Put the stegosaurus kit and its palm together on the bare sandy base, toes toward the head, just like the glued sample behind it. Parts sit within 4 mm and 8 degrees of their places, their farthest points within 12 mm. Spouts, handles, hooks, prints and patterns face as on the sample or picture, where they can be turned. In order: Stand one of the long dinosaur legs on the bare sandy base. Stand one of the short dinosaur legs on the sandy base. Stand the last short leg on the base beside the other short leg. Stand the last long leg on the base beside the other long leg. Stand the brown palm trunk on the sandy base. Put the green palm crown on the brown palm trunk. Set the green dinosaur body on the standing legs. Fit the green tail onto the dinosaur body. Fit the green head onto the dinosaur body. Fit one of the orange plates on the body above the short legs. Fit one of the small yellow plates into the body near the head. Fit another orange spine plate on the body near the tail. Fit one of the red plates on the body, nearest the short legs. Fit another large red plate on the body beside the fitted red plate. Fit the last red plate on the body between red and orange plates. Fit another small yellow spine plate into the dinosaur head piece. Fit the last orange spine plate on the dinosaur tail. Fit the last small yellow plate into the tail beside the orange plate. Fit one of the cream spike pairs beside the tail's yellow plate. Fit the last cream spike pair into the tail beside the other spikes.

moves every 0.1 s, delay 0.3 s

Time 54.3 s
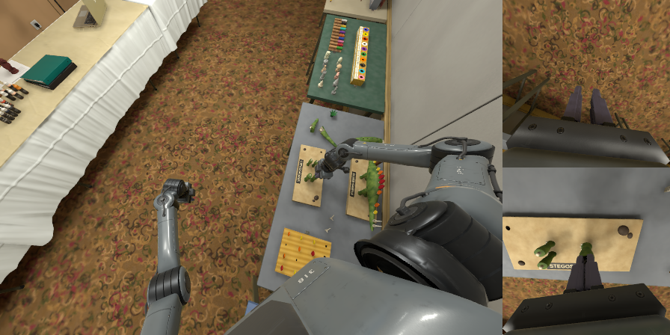C569 R592723326500600500496500400006e631597294 L421724295500600501493499600020e444640214

R500503499
R500504499
hold
hold
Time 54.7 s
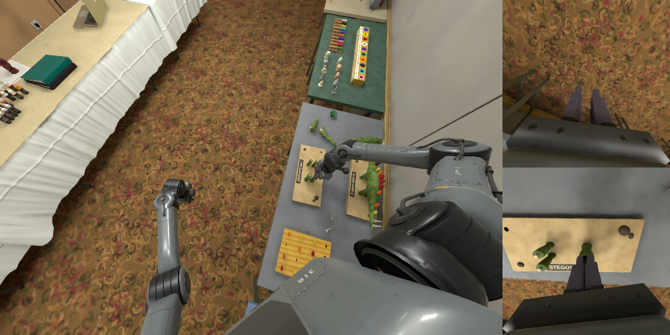C569 R592724326500600501496501400006e631598294 L421724295500600501493499600020e444640214

hold
R500503499
R500505499
R500506499
R500505498
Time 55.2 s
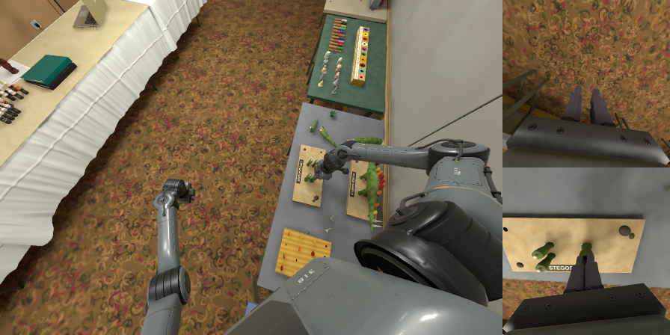C569 R592725325500600501495501400006e631599294 L421724295500600501493499600020e444640214

R500505498
hold
R500504498
R500505498
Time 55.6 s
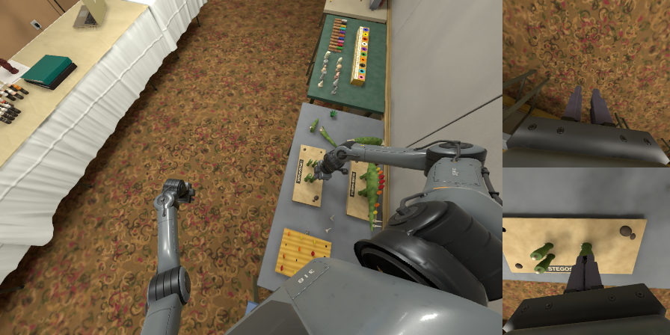C569 R592726325500600501495501400006e630600293 L421724295500600501493499600020e444640214

hold
hold
R500503498
R500502499500500500514
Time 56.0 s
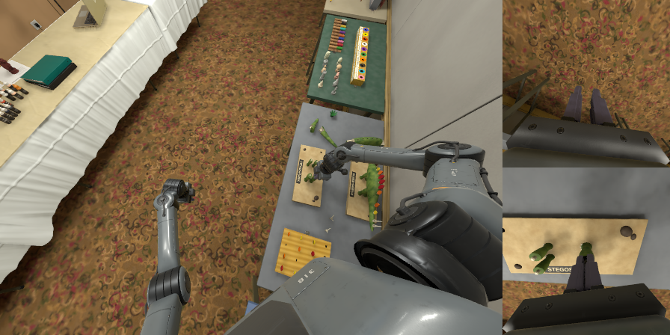C569 R592727325500600501496501400006e630601293 L421724295500600501493499600020e444640214

R500501499
R500500500
hold
R500499500
R500497500
R500493501
R500488500
R499483497500500500515
